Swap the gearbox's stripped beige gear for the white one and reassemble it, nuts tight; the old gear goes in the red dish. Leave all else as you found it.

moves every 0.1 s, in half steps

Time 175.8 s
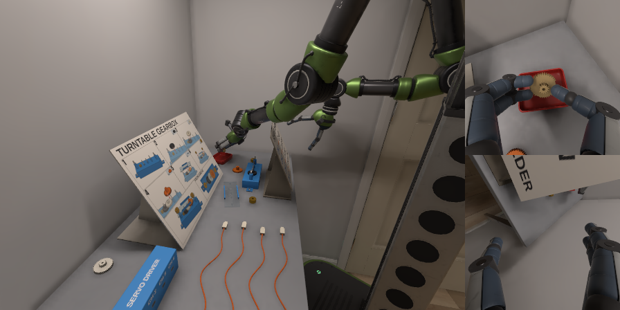C523 R578574480437571531437429532126t500425646i512574647m488574647e679510430 L488597491441572536562512577025t500521629i512479631m488479630e551513393

L501522496488500477500
L503532496486500477500
L503534496489500482500
L503532496
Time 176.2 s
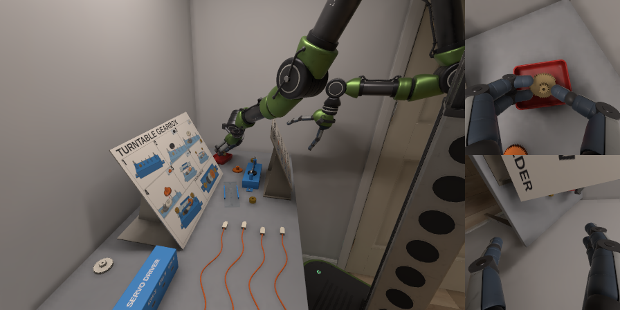C523 R578574480437571531437429532126t500425646i512574647m488574647e679510430 L489603491450581531564510576025t500521629i512479631m488479630e547510399

L501524496497500495500
L501518496i500507497m500507498
L500508498t500496499i500505499m500505500
Lt500502505i500500503m500500503
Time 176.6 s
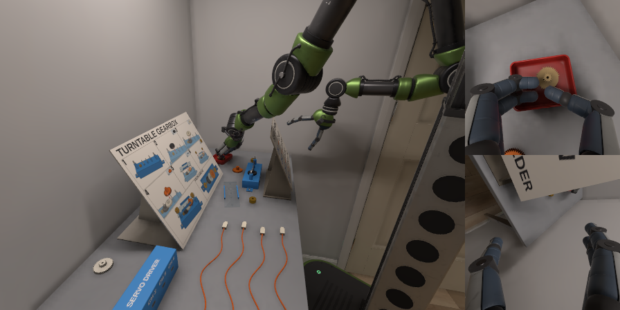C523 R578574480437571531437429532126t500425646i512574647m488574647e679510430 L489606490451582530564510576006t500511625i512488628m488487628e544508402

Lt500501505i500502503m500502503
Lt500500504i500502502m500503502
Lt500496501i500504500
Lt500495500i500505500m500505500
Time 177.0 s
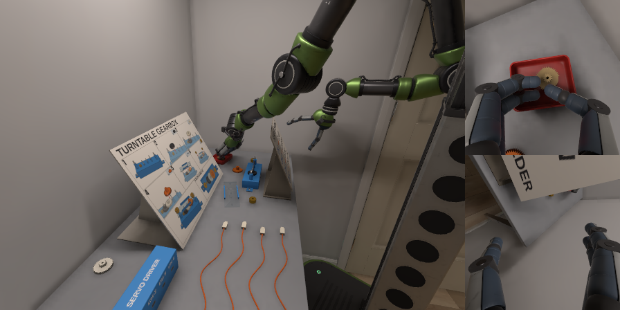C523 R578574480437571531437429532126t500425646i512574647m488574647e679510430 L489606491451582530564510576005t500511630i512489630m488489631e544508402

Lt500499500i500499500m500499500
L500492498t500512500i500489500m500489500
L500484498t500521500i500480500m500480500
L500468498t500522500i500480500m500480500
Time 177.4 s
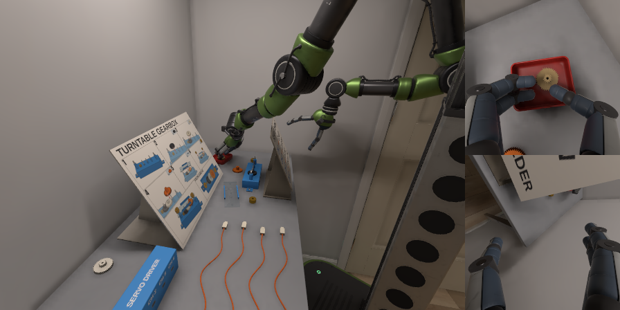C523 R578574480437571531437429532126t500425646i512574647m488574647e679510430 L488605491451582530564510576027t500523630i512479631m488479631e544508401

L502452498m500486500
L502438488
L503432476502500502500
L502428447505500505500
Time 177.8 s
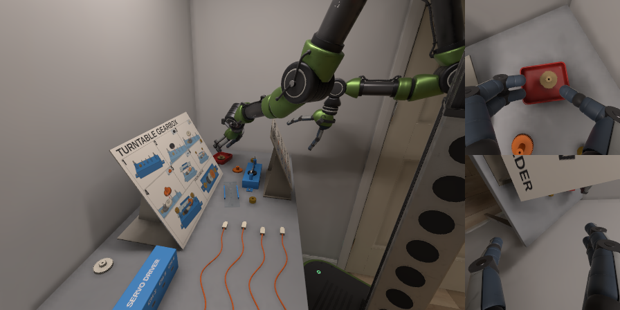C523 R578574480437571531437429532126t500425646i512574647m488574647e679510430 L489595489451582531564510576047t500533630i512469630m488469631e549512394

L504428419509498508500
L505430393511496508500
L502436376513496507500
L500444369515494505500
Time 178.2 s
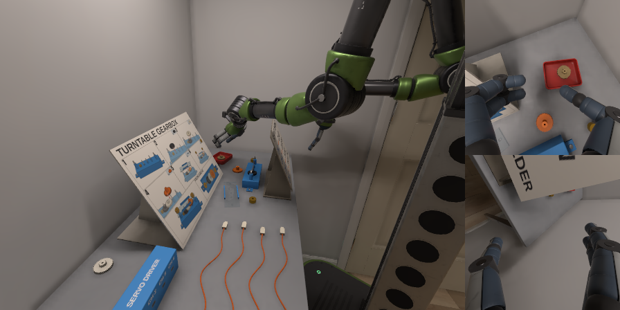C523 R578574480436571531437429532126t500425646i512574647m488574647e679510430 L489583471448578535562507578048t500533630i512469630m488468631e560518376

L498450365515492505500
L496456365516490503500
L495460362518488502500
L491464362518488500500
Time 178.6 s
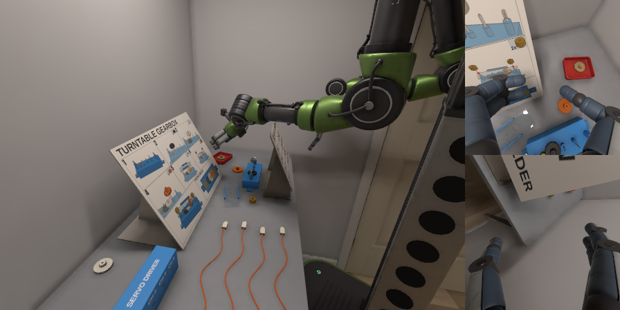C523 R578574480437571531437429532126t500425646i512574647m488574647e678510430 L488575448445574539558500582048t500533630i512469630m488468631e574519361

L489466361519486498500
L485468360519486496500
L483472360520484494500
L481476362522482492500
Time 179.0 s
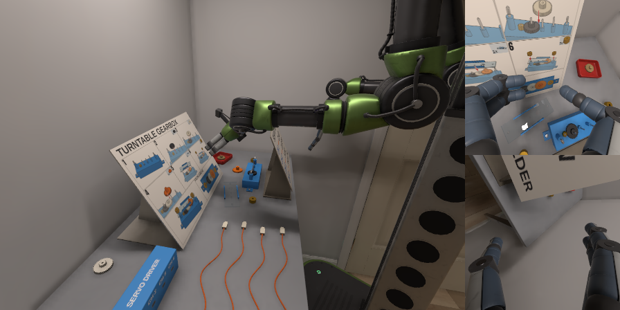C523 R578574479437571531437429531126t500425646i512574647m488574647e678510430 L486570428444571543552490585048t500533630i512469630m488468631e587517358

L479478361520480490500
L475480360520480490500
L471480360521480488500
L469484361521478486500
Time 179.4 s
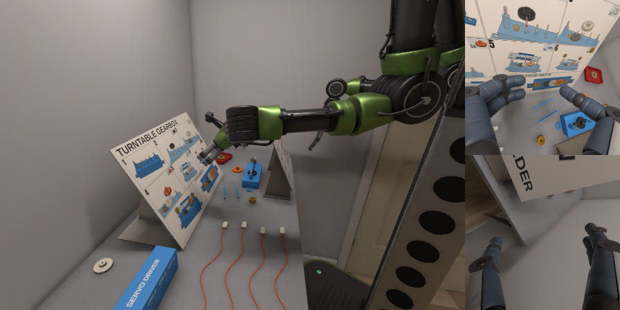C523 R578574479437571531437429531126t500425646i512574647m488574647e678510430 L482566401444569546540474588048t500533630i512469630m488468631e591516366

L464486362520478482500
L460490362518476479500
L456492363517476477500
L452496364517474477500
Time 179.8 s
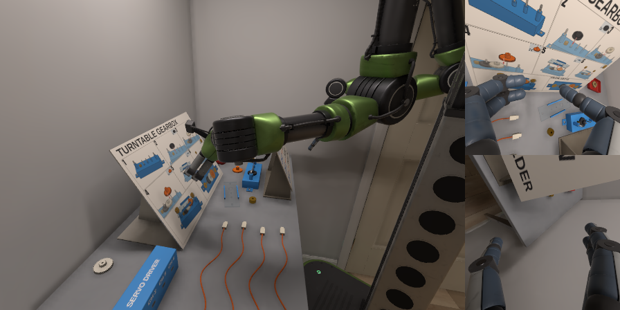C523 R578574479437571531437429531126t500425646i512574647m488574647e678510430 L476564378446570547524460588048t500533630i512469630m488468631e582518370

L446498365515472475500
L441504368514468472500
L434506371512466470500
L426514379509464467500
